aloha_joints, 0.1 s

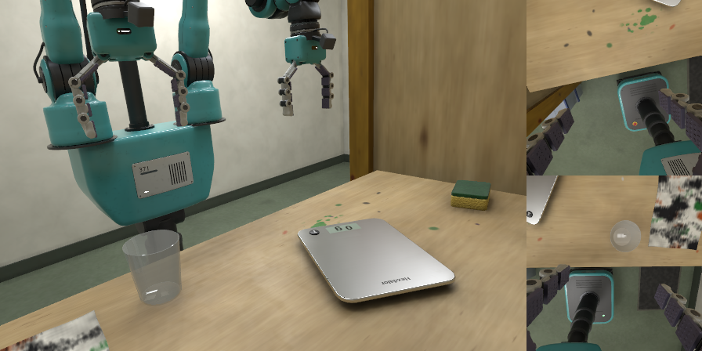R joints 2 18 123 -2 84 10, 541 -207 233, 10 -4 -99, -21 -98 1, 116. L joints 3 18 128 0 90 -3, 501 199 207, 0 0 -100, 0 -100 0, 116. Torso joints 249. Camera 1059 -394 301, -75 60 -28, 64 76 -8
[0.045, 0.323, 2.240, 0.000, 1.570, -0.046, 1.00, 0.041, 0.311, 2.152, -0.033, 1.464, 0.176, 1.00, 0.249]

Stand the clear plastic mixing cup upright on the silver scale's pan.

[0.046, 0.324, 2.241, 0.000, 1.570, -0.046, 1.00, 0.041, 0.431, 2.312, -0.085, 1.381, 0.357, 1.00, 0.249]
